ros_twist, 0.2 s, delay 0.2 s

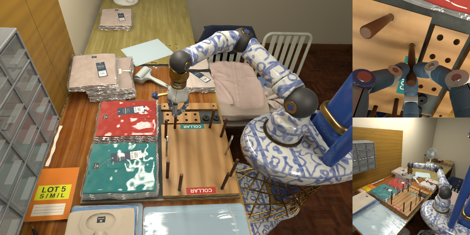R 495 -112 140, 0 1 -100, -31 -95 -1, 6, tips 0 -11 146, 10 6 146, -9 5 146. Base. Camera 609 549 856, -12 -66 -74, -99 11 5

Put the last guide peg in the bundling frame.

twist: {linear: {x: 0.000, y: 0.000, z: 0.000}, angular: {x: 0.00, y: 0.00, z: 0.00}}
gripper: {position: 0.021}
thumb: {thumb_x: 0.000, thumb_y: -0.023, thumb_z: 0.000}
index: {index_x: 0.020, index_y: 0.012, index_z: 0.000}
middle: {middle_x: -0.020, middle_y: 0.012, middle_z: 0.000}
cmd_vel: {linear: {x: 0.000, y: 0.000}, angular: {z: 0.00}}
